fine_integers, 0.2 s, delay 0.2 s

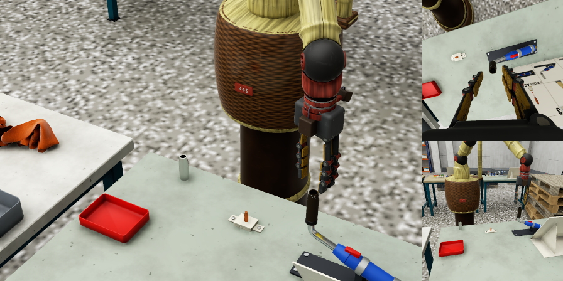R 600 431 277, 0 0 -100, 17 99 0, 50. Base. Camera 1686 933 1209, -67 -47 -58, -56 83 -3
60032,43062,27675,-2669,-31294,45,4981,0,0,0

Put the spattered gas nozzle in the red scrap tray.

60184,43123,20324,-2674,-31313,21,4982,7,6,1
